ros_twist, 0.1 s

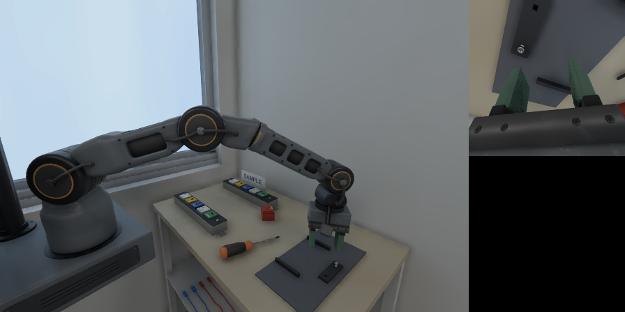R 502 -417 60, -3 2 -100, -47 88 3, 53. Base. Camera -28 -588 438, 70 66 -26, 68 -73 -2

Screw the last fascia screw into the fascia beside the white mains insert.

twist: {linear: {x: 0.001, y: -0.083, z: -0.058}, angular: {x: -0.02, y: -0.03, z: 0.22}}
gripper: {position: 0.053}
cmd_vel: {linear: {x: 0.000, y: 0.000}, angular: {z: 0.00}}
